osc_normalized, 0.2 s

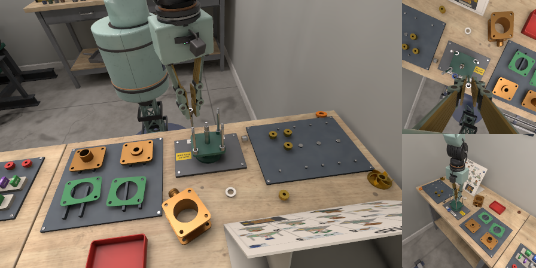R 239 -593 173, 0 0 -100, -97 -26 0, 15. Camera 234 -1087 563, 4 70 -71, 99 -12 -7

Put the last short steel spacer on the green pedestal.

[-0.001, 0.000, -0.182, 0.000, 0.000, 0.000, 0.91]
